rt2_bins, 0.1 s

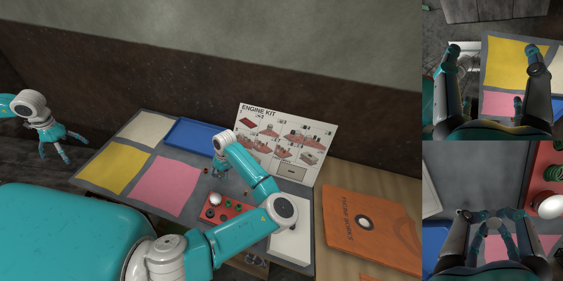R 456 -338 66, 0 0 -100, -58 81 0, 22, tips 0 -16 123, 19 0 123, 0 20 123, -17 0 123. L 343 268 202, 0 0 -100, 71 70 0, 126, tips 0 73 123, 73 0 123, 0 -73 123, -73 0 123. Base. Camera -24 -373 782, 68 12 -72, 20 -98 3

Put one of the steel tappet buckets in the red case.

0 116 126 130 128 128 128 239 128 128 128 128 128 128 128 128 128 128 128 128 128 128 128 128 128 128 0 128 128 128 128 128 128 128 128 128 128 128 128 128 128 128
